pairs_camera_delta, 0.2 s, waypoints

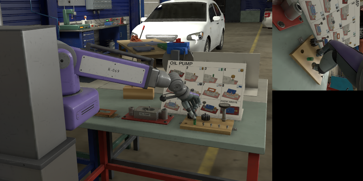R 275 119 1424, 44 89 9, 33 -26 91, 11, tips 15 27 122, 15 69 123, 6 36 87, -9 31 78, -18 32 70. Base. Camera 563, -3 -96 -27

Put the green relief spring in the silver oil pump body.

position x=-1 y=+19 z=+5 grip=-8 thumb thumb_x=+0 thumb_y=+6 thumb_z=+0 index index_x=+1 index_y=-3 index_z=-1 middle middle_x=+0 middle_y=+0 middle_z=+0 ring ring_x=+0 ring_y=-1 ring_z=-2 little little_x=+1 little_y=+0 little_z=+1
